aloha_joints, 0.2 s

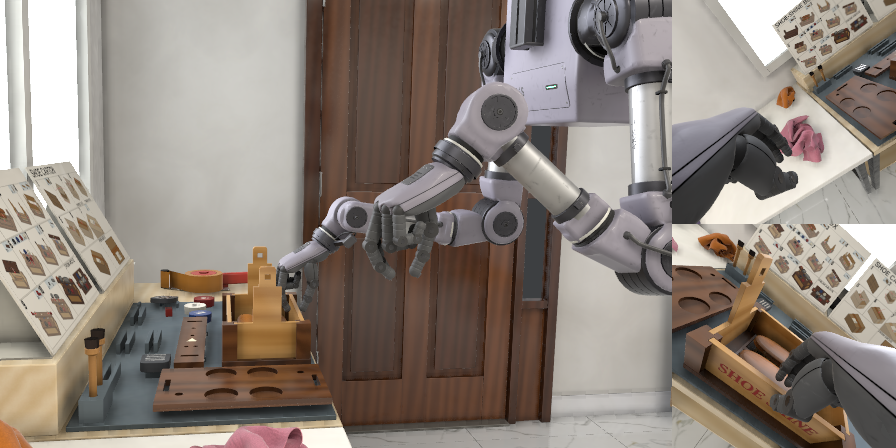R joints -5 3 102 6 -57 -2, 465 -278 97, 5 2 -100, 100 5 5, 19, tips 15 30 125, 22 64 125, 5 64 125, -11 40 65, -27 38 58. L joints -6 12 139 10 -95 10, 392 290 282, 0 -3 -100, -100 0 0, 21, tips 15 -29 124, 22 -65 125, 5 -65 125, -11 -40 66, -27 -38 59. Torso joints 584. Base. Camera 621 1129 438, -17 -98 -12, -99 17 2
[-0.112, 0.208, 2.432, 0.178, -1.658, 0.181, 0.22, 0.015, -0.029, 0.124, 0.022, -0.065, 0.125, 0.005, -0.065, 0.125, -0.011, -0.040, 0.066, -0.027, -0.038, 0.059, -0.082, 0.055, 1.778, 0.103, -1.002, -0.043, 0.20, 0.015, 0.030, 0.125, 0.022, 0.064, 0.125, 0.005, 0.064, 0.125, -0.011, 0.040, 0.065, -0.027, 0.038, 0.058, 0.584, 0.000, 0.000, 0.000]

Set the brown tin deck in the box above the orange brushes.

[-0.062, 0.114, 2.309, 0.178, -1.599, 0.170, 0.22, 0.015, -0.029, 0.124, 0.022, -0.065, 0.125, 0.005, -0.065, 0.125, -0.011, -0.040, 0.066, -0.027, -0.038, 0.059, -0.022, 0.045, 1.780, 0.134, -1.086, 0.026, 0.20, 0.015, 0.030, 0.125, 0.022, 0.064, 0.125, 0.005, 0.064, 0.125, -0.011, 0.040, 0.066, -0.027, 0.038, 0.059, 0.584, 0.000, 0.000, 0.000]
